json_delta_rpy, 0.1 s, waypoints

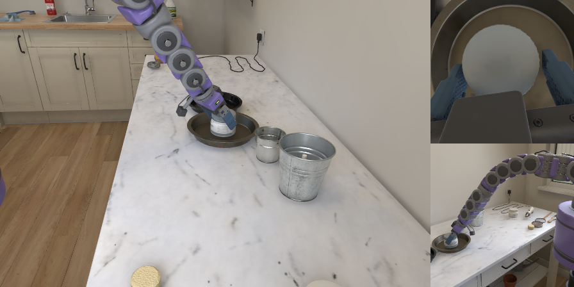R 649 443 53, 46 34 -82, 59 -81 0, 94. Base. Camera 561 -482 487, 7 87 -49, 100 -6 3

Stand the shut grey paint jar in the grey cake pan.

{"arm": {"position": {"x": -12.5, "y": -8.9, "z": 36.7}, "rotation": {"roll": -0.1, "pitch": 0.3, "yaw": -0.3}}, "base": {"forward": -0.1, "left": 0.0, "turn_left": 0.0}}
